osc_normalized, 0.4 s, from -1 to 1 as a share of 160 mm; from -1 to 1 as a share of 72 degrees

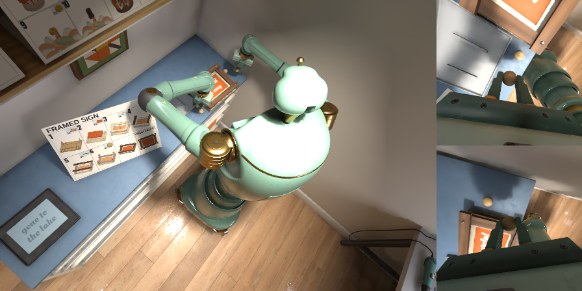R 577 -215 869, 0 0 -100, -58 -81 0, 27. L 413 100 871, 0 0 -100, -76 -65 0, 27. Base. Camera -138 515 1986, 25 -35 -90, -37 -89 24

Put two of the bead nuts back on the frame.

[-0.068, 0.031, 0.001, 0.007, 0.002, 0.648, 1.00, 0.172, -0.028, 0.003, 0.001, 0.004, 0.296, 1.00, 0.000, 0.000, 0.000]
